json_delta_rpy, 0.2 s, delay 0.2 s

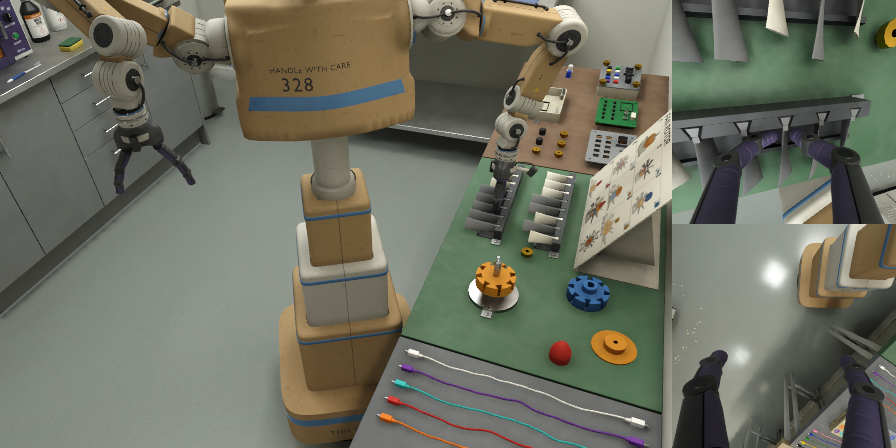R 272 -385 1167, 0 0 -100, 0 100 0, 126, tips 0 -74 146, 0 74 147. L 62 455 811, 19 -11 -97, 84 -50 22, 13, tips 0 16 146, 0 -14 147. Base. Camera 1265 -62 1809, -77 4 -63, 11 99 -8

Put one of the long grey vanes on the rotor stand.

{"left": {"grip": 0.01, "thumb": {"thumb_x": 0.0, "thumb_y": -2.2, "thumb_z": 0.0}, "index": {"index_x": 0.0, "index_y": 2.1, "index_z": 0.1}}}
